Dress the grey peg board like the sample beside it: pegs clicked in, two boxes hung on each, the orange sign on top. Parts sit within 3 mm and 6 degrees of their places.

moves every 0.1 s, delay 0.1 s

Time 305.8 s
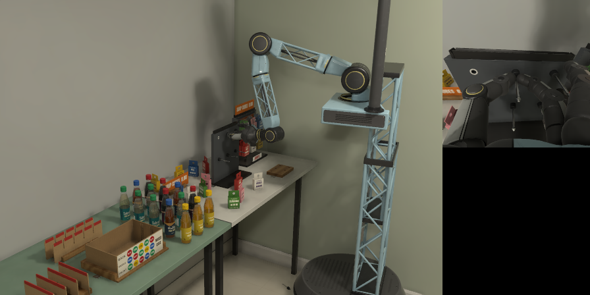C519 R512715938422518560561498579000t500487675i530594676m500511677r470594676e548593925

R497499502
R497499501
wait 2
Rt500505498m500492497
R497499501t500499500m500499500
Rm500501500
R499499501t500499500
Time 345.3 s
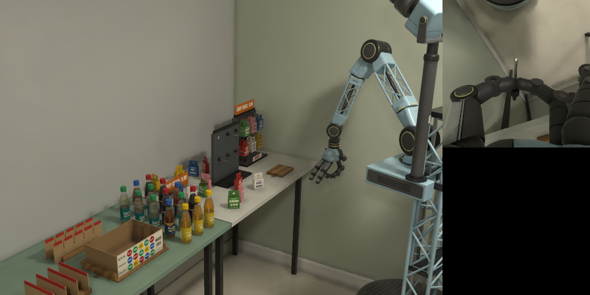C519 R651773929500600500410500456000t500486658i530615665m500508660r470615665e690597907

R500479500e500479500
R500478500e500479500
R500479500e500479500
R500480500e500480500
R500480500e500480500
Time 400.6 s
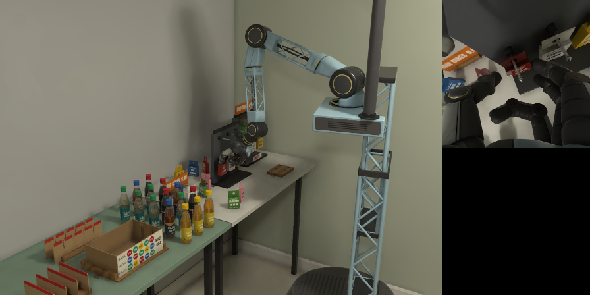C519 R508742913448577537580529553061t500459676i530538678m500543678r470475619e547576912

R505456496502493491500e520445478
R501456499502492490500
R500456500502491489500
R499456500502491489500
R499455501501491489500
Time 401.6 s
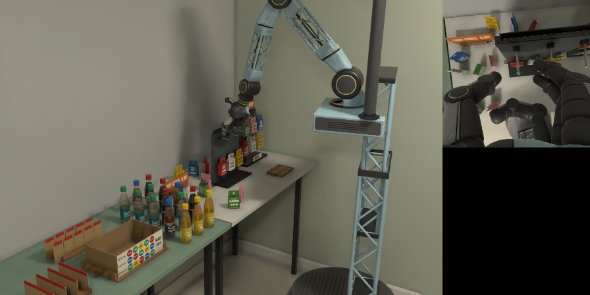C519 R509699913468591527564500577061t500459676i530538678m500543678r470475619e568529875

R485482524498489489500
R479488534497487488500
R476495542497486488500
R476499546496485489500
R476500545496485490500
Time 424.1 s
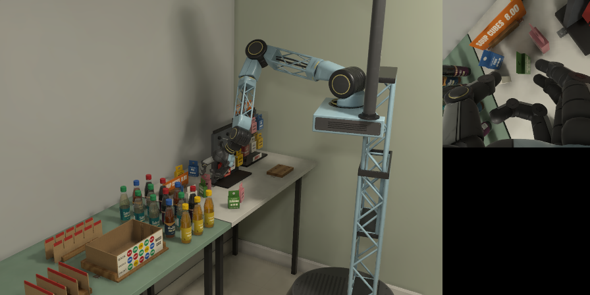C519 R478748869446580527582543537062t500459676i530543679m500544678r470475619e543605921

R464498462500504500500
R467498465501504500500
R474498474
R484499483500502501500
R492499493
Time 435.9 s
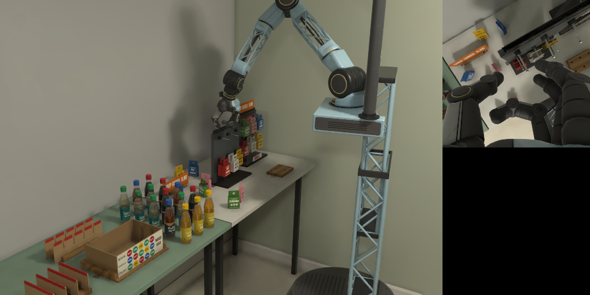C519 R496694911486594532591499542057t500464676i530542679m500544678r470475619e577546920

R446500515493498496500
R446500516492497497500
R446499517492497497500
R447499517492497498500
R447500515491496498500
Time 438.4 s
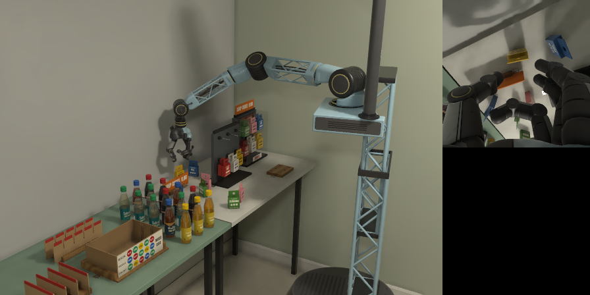C519 R442745927497600501585502552057t500464676i530542679m500544678r470475619e546622928

R498524502
R499531501
R499532500
R500529499
R500524500
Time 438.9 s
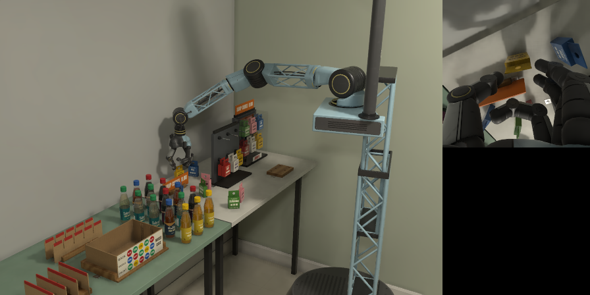C519 R441759928497600502585501552057t500464676i530542679m500544678r470475619e543634925

R500517501
R500510500
R500504500
hold
hold
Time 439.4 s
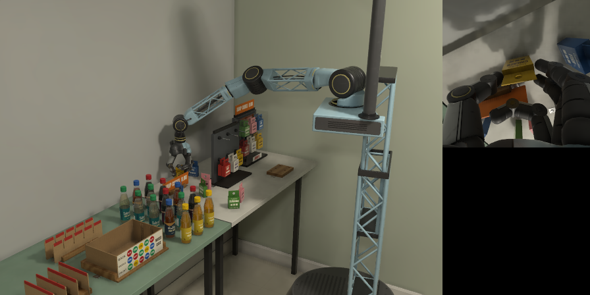C519 R441766928497600502585501552057t500464676i530542679m500544678r470475619e543638924

hold
Ri500491500
hold
Ri500491499
Rt500499500i500492499
Ri500490498
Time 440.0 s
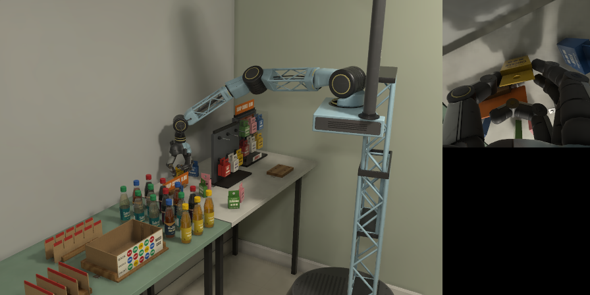C519 R441766928497600502585501552057t500464676i530534678m500544678r470475619e543638924

Ri500490498
Ri500489498
Rt500503500
Rt500506500
Rt500509499i500494499
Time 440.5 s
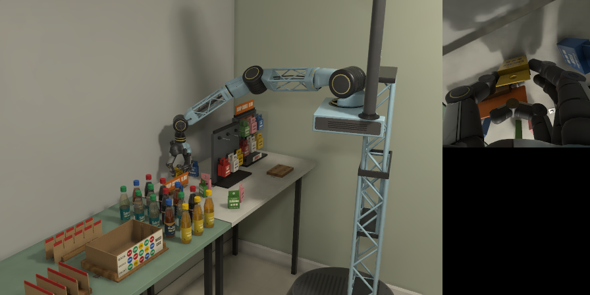C519 R441765928497600502585501552061t500460676i530529678m500544678r470475619e543638924

hold
hold
R500495500
R500488500
R500475500
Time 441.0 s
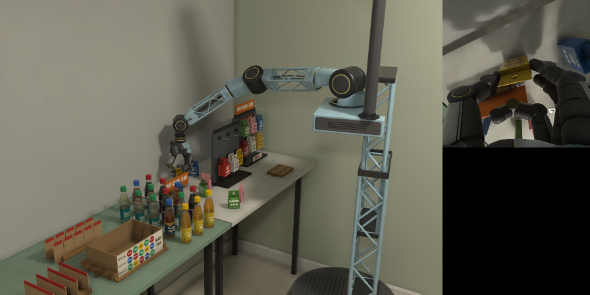C519 R441764928497600502585502552058t500463676i530531679m500544678r470475619e543636925

R500462500
R500452500
R500447500e504460506
R500445500
R500444500
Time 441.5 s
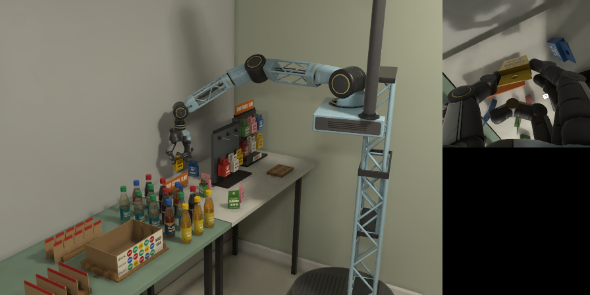C519 R441742928497600503585502552058t500463676i530531679m500544678r470475619e546617929

R500444500
R500445500
R500445500
R500445500
R500445501
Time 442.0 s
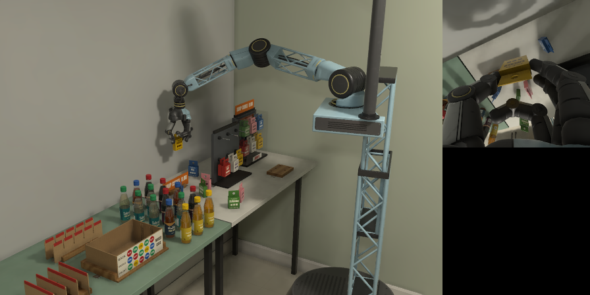C519 R441712928497600503585502552058t500463676i530531679m500544678r470475619e551598930

R501447500
R505452500500499501500
R512460500499498504500e523466509
R524474503497497508500e537462519
R534486505496495511500e549465528
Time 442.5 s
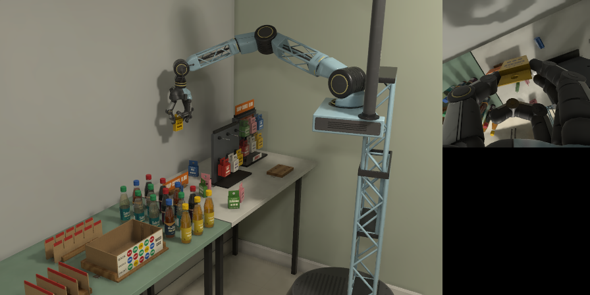C519 R444688928492600502584506554058t500463676i530531679m500544678r470475619e562581934

R540495506495494513500e557472534
R541499505494494514500
R541501504494494515500
R542501504495493515500
R544500504496493515500
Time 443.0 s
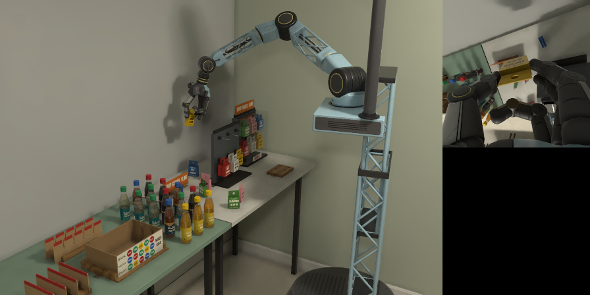C519 R465686930468594492573530561058t500463676i530531679m500544678r470475619e593569950

R547500505496494514500
R549501505497494514500
R551501505498494514500
R553501504498495514500
R555501504499496512500e564499509
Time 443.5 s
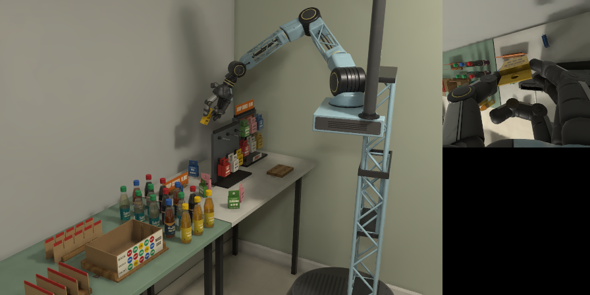C519 R490686932446583484556549567058t500463676i530531679m500544678r470475619e627567960

R555501505500496510500e560496503
R555501505502497508500e556493498
R555502504502498507500e552491494
R554502504503499505500e543483488
R550504503503499503500
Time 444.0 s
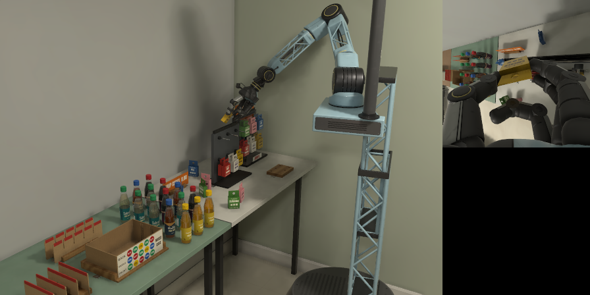C519 R519686934434573483543556571058t500463676i530531679m500544678r470475619e654559956

R539510502503500500500e500468478
R528517502502501498500e469461474
R518521501503501496500e459469478
R514527500502502494500e457484486
R512531502502502494500e453492492
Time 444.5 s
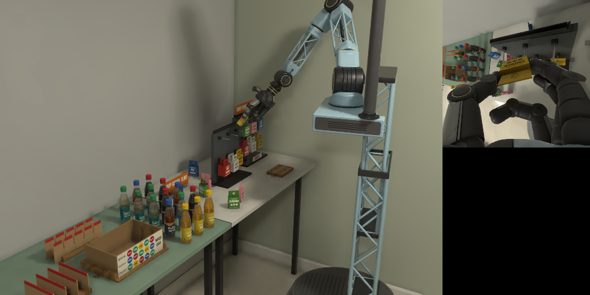C519 R536693935435575487545551573058t500463676i530531679m500544678r470475619e642544946

R509534501502502493500
R507534500502503491500
R507534500502503490500
R508535501502503489500
R508537501501504488500e448510491
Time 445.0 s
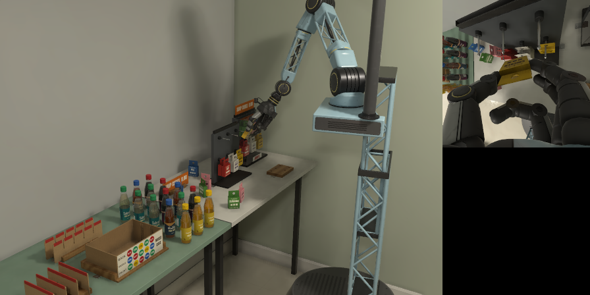C519 R542712936445583492554543572058t500463676i530531679m500544678r470475619e616546943

R508538500501504487500e447512490
R508538500502504487500e443514487
R508539500502505486500
R508541500501505484500
R508542500501505482500
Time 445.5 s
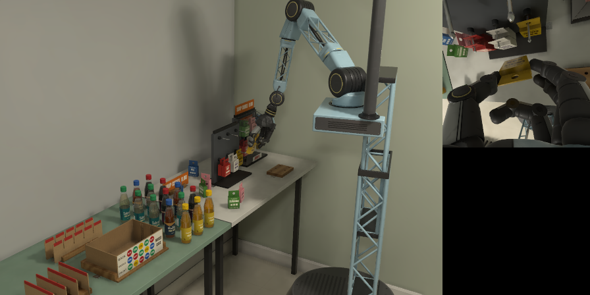C519 R546733936465594496568528568058t500463676i530531679m500544678r470475619e589556939

R508543500501506482500
R507542500501506483500
R506540500501505485500
R504535500501503490500
R502529499501502494500
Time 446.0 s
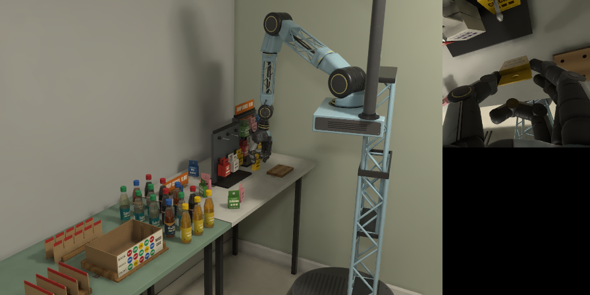C519 R551755937492600498579507561058t500463676i530531679m500544678r470475619e565573932

R501520499
R501512500
hold
hold
hold
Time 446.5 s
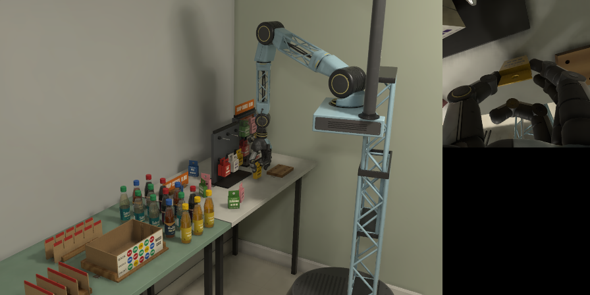C519 R551763937496600499580504560058t500463676i530531679m500544678r470475619e561578931

hold
R500500500
R499502499
R498503499e493503494
R498503499e493503494
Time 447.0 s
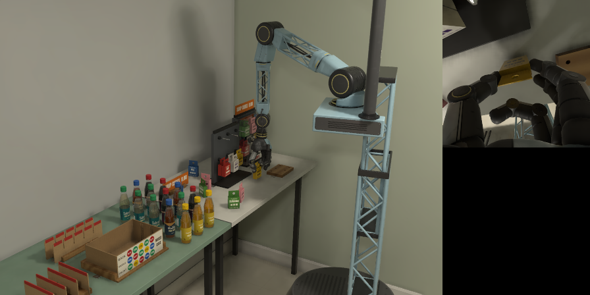C519 R551764936496600499580504560058t500463676i530531679m500544678r470475619e559579930

R499503499e495503497
R501503500e497504499
R501503501e498504500
R500503500e498503499
R500502499e498503499
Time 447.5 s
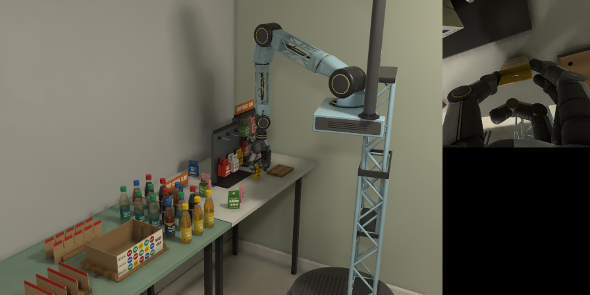C519 R551765936496600499580504560058t500463676i530531679m500544678r470475619e558581930

R501502499e499502500
R501502500e499502500
R500500500
Rt500500499i500500499
hold
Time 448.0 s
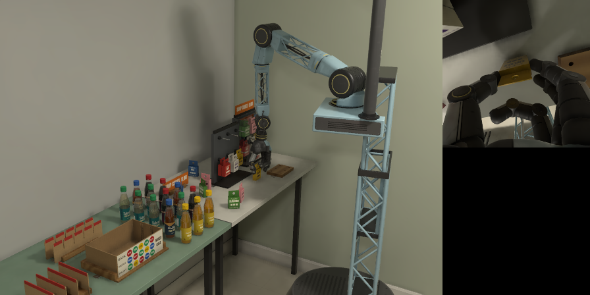C519 R551766936496600499580504560058t500463676i530531679m500544678r470475619e557581929

Ri500499498
Rt500502499i500497498
Rt500503499i500495499
Ri500498499
Ri500508500
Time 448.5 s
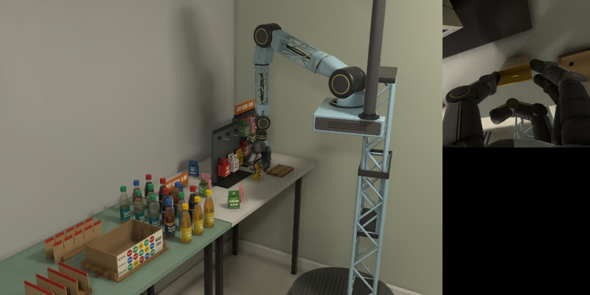C519 R551766936496600499580504560059t500462675i530532677m500544678r470475619e557581930

Rt500502499
Ri500508500
Rt500499501i500507500
Rt500498501i500504500
Ri500501500
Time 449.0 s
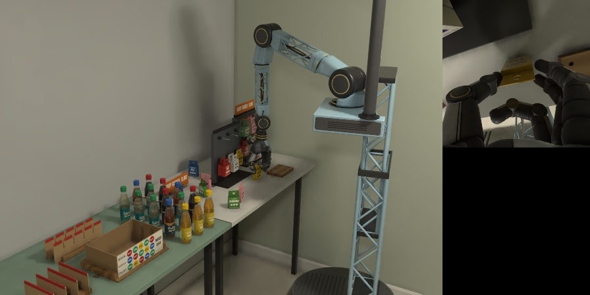C519 R551766936496600499580504560059t500462676i530543677m500544678r470475619e557581930

Rt500498501
Rt500497500i500499501
Ri500500501
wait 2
R501501500501501503500
R501501499502501506500
R501502499502502510500
R502503499503503514500
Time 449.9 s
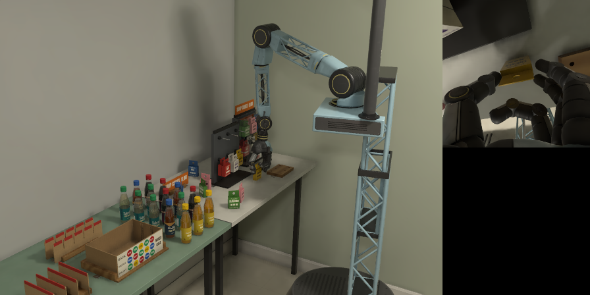C519 R551766936490599501580508560061t500460676i530543678m500544678r470475619e553582926

R503503500504504517500e485518491
R503503500504505518500
R503504500504505519500
R503505500504505519500
R503504500505504518500
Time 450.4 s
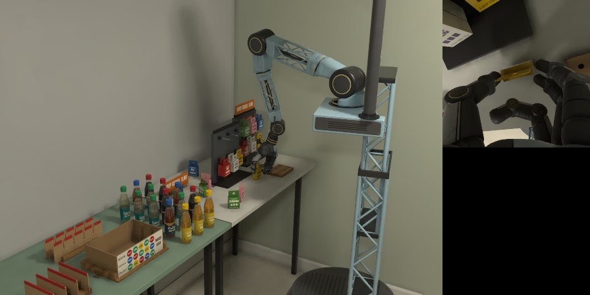C519 R551768936460591509579529554061t500460676i530543678m500544678r470475619e550594927

R502504499504504516500
R502503498503503513500
R501503499502502509500
R501501500501501505500
R500500500
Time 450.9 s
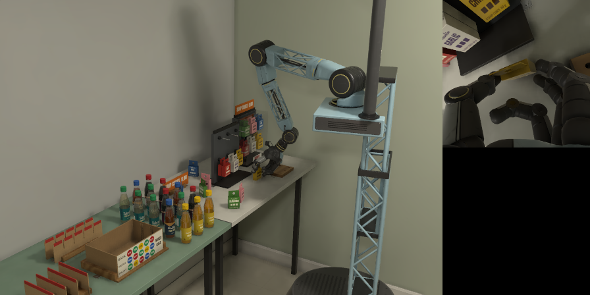C519 R552769935442580516574543552061t500460676i530543678m500544678r470475619e552606933

hold
hold
Rt500504500i500491500
hold
Rt500503500i500491500
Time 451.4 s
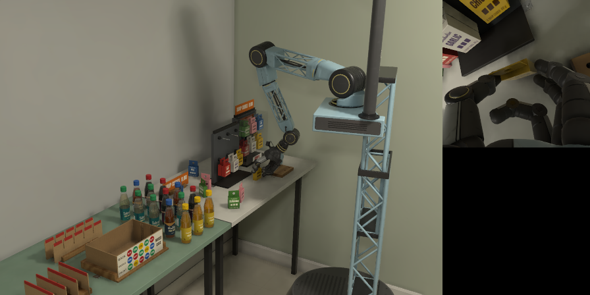C519 R552769936441579516573544552059t500462676i530537678m500544678r470475619e552606934

Rt500502500i500493500
Rt500503500i500491499
Rt500504500i500490499
Rt500505500i500489498
Rt500506500i500488497
Rt500508499
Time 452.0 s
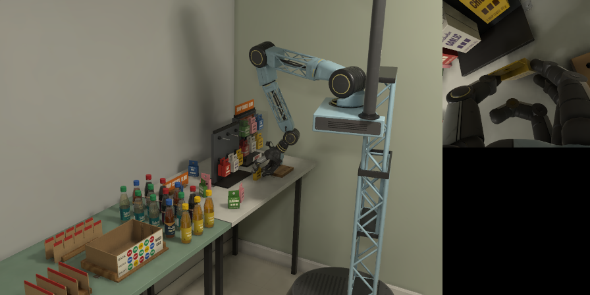C519 R552769936441579516573544552059t500462676i530533679m500544678r470475619e552606934

Rt500509499
hold
hold
R500496500
R500490501
R497480502
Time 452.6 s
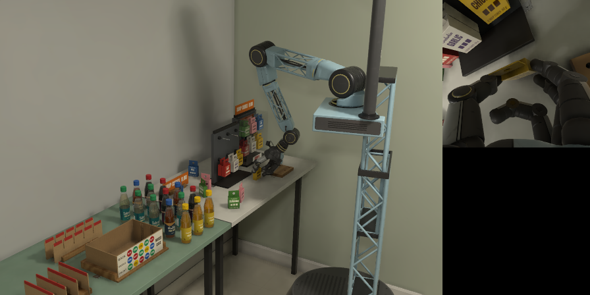C519 R552767936441579516573544552058t500463677i530533679m500544678r470475619e552604933

R494472505
R486469511499500500500e510462496
R480472517
R476480519499501500500
R477489517
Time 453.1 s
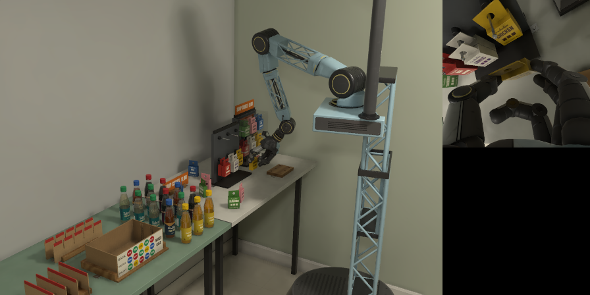C519 R544754942441579516574544551058t500463677i530533679m500544678r470475619e556586931

R483496512
R490500507
R495501503
hold
hold
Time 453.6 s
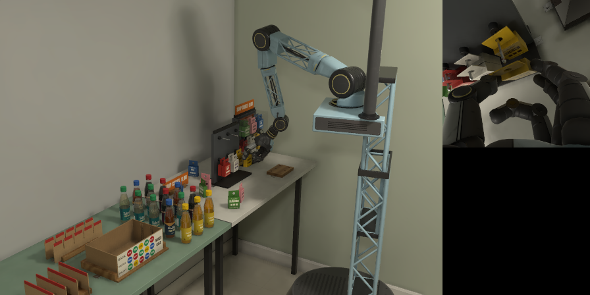C519 R538753946441580516574544551058t500463677i530533679m500544678r470475619e556585930

R501500500
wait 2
R499500500
R497501501
R494501502499499501500
R491501503
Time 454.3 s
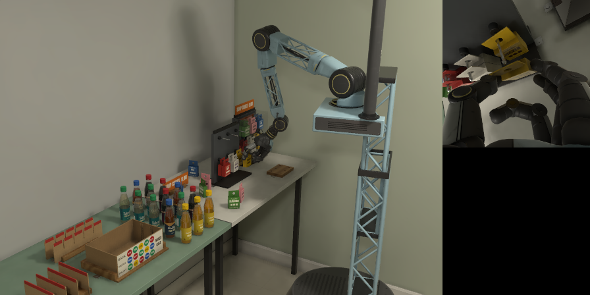C519 R537753946441579515573545551058t500463677i530533679m500544678r470475619e556585930

R490501505
R489501505
R490501505500499500500
R492502505
R496502504500499500500
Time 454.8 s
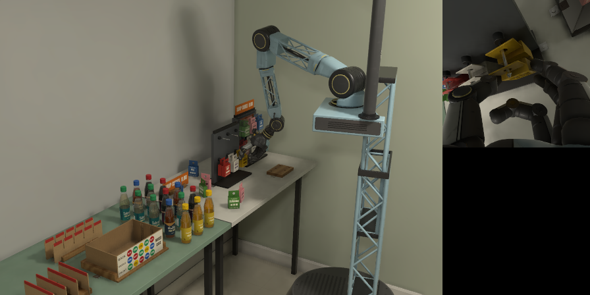C519 R532754949440579514573545552058t500463677i530533679m500544678r470475619e556585930

R498501502500499500500
hold
hold
hold
Rt500493500i500509500
Rt500489500
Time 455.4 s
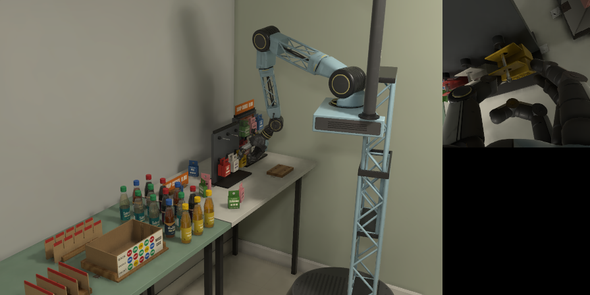C519 R531755950440579514572545552058t500463677i530533679m500544678r470475619e556586930

Rt500486499i500510500
Rt500495499i500507500
Rt500503500i500502500
Rt500508500i500499500
hold
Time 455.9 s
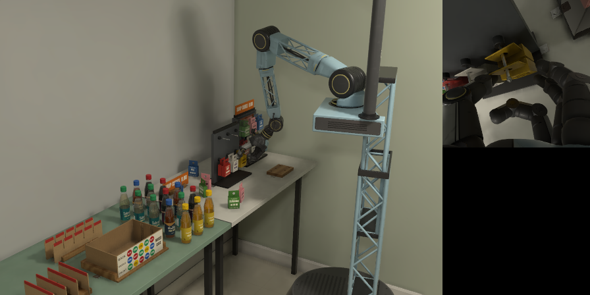C519 R531754950440579514572545552066t500455676i530544679m500544678r470475619e556586930

hold
hold
R501498499t500502500
R503496498i500500499
R509492494
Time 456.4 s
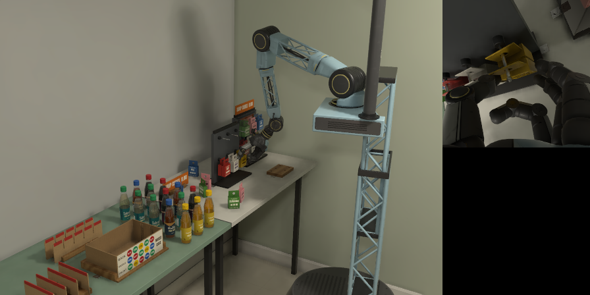C519 R532754949440579514572545552061t500460676i530542679m500544678r470475619e556585930

R515490488
R517489479499502499500
R514489469498504497500
R504490460498507495500e486483473
R495493455497509493500e480483463
